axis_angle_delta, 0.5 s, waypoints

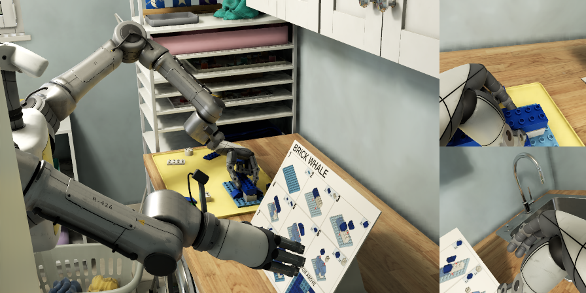R 537 -514 244, 67 47 -57, 57 -82 0, 49, tips 13 18 134, 25 83 135, 7 84 136, -11 84 131. L 678 169 51, 2 -57 -82, -100 -3 0, 17, tips 15 -27 134, 17 -74 135, 7 -48 68, -12 -47 60. Base. Camera 220 -1362 796, 22 90 -36, 97 -25 -4

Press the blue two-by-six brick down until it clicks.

right position: 0.0 0.0 0.0; gripper: 4.9; thumb: 0.0 0.0 0.0; index: 0.0 0.0 0.0; middle: 0.0 0.0 -0.1; ring: 0.0 0.1 0.0
left position: 0.0 0.0 0.0; gripper: 2.5; thumb: -0.1 0.5 0.0; index: 0.0 -0.6 0.0; middle: 0.0 0.2 1.0; ring: 0.0 0.1 0.7
